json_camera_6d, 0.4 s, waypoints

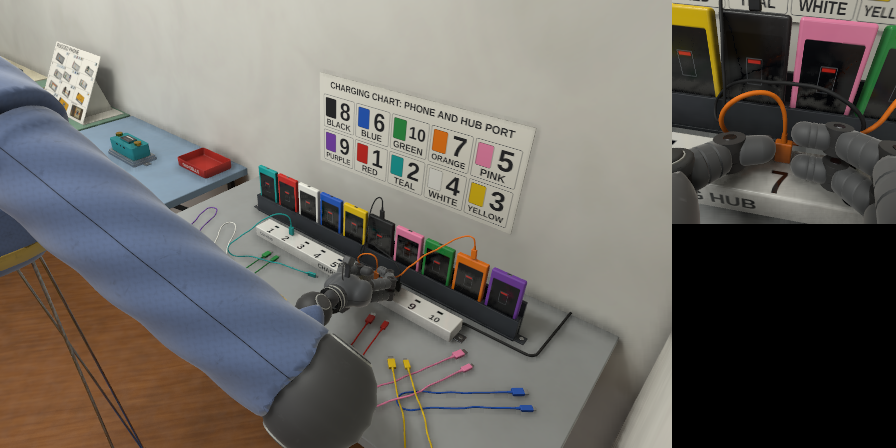R 100 120 1208, 55 -21 81, 82 29 -49, 12, tips 0 -19 159, 15 15 159, -15 17 160. Base. Camera 1661, 1 -84 -54
{"arm": {"position": [0.100, 0.120, 1.208], "rotation": [0.132, -0.933, -0.334, 0.823, 0.291, -0.488], "gripper": 0.012, "thumb": [0.000, -0.019, 0.159], "index": [0.015, 0.015, 0.159], "middle": [-0.015, 0.017, 0.160]}, "base": [0.000, 0.000, 0.000]}

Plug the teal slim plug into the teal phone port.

{"arm": {"position": [0.099, 0.119, 1.207], "rotation": [0.131, -0.934, -0.332, 0.823, 0.289, -0.489], "gripper": 0.020, "thumb": [0.000, -0.023, 0.159], "index": [0.015, 0.022, 0.160], "middle": [-0.015, 0.022, 0.160]}, "base": [0.000, 0.000, 0.000]}
